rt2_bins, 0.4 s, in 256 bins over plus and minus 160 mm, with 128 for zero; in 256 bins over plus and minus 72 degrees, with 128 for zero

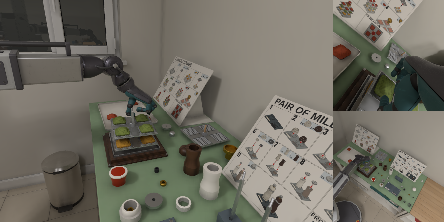R 690 329 104, -3 -4 -100, 97 26 -4, 26, tips 16 17 107, 16 79 105, 6 36 86, -8 31 77, -18 31 68. Base. Camera 744 -415 452, 6 92 -40, 100 -4 4

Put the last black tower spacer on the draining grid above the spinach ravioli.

0 128 128 147 128 128 128 185 128 128 128 128 128 128 128 128 129 128 128 128 128 129 129 128 128 128
